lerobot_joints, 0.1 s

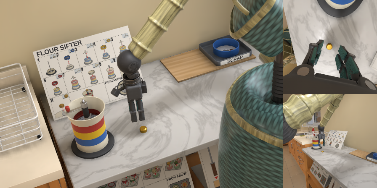R joints 132 29 31 116 -64 -47 14, 657 -170 99, 0 0 -100, 68 -73 0, 48. Torso joints 628. Camera -258 927 1208, 51 -63 -58, -82 -56 -11
{"j1.pos": 132.5, "j2.pos": 28.8, "j3.pos": 30.6, "j4.pos": 116.3, "j5.pos": -63.8, "j6.pos": -47.1, "j7.pos": 14.1, "grip.pos": 43, "t1.pos": 627.7}

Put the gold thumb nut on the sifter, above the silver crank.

{"j1.pos": 130.4, "j2.pos": 29.2, "j3.pos": 29.2, "j4.pos": 117.4, "j5.pos": -67.6, "j6.pos": -44.8, "j7.pos": 11.3, "grip.pos": 43, "t1.pos": 627.0}
